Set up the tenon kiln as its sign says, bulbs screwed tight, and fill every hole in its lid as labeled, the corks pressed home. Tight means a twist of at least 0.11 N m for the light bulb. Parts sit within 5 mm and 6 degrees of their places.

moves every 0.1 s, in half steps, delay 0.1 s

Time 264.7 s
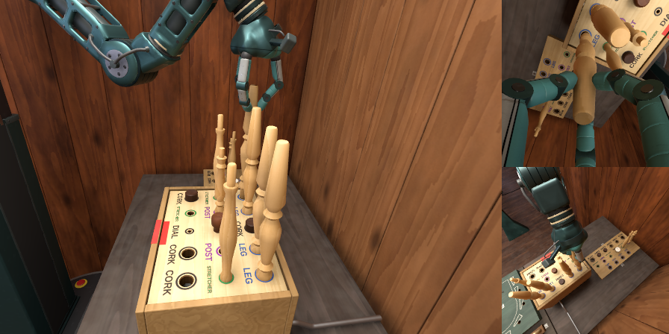C526 R504533387500600500400500492017t500482652i514508652m486508651e437518399

R499530502
R500528500t500515492i481488488m519490488
R500520500t500507497i492495496m508495496
R498510499t500499500i501500500m499500500
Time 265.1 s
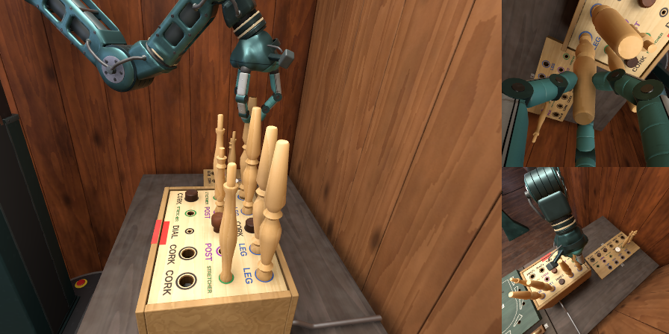C526 R504539387500600500400500492018t500482652i515508652m486508652e435521399

Rt500499500
Rt500498500i501501500m499501500
Rt500498500i501501500m499501500
Rt500496500i504502500m496502500
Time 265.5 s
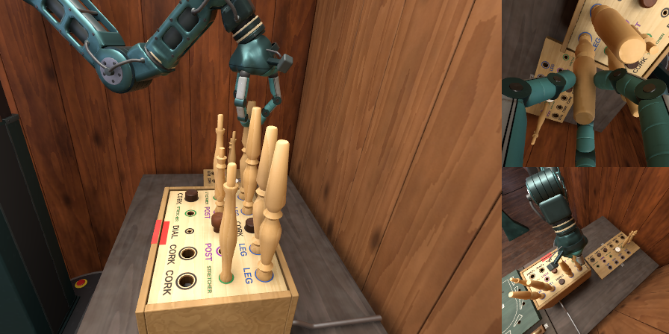C526 R503539387500600500400500492022t500479652i517510652m484509652e435521399

Rt500494500i506503500m493504500
Rt500496500m494503500
hold
R500488500
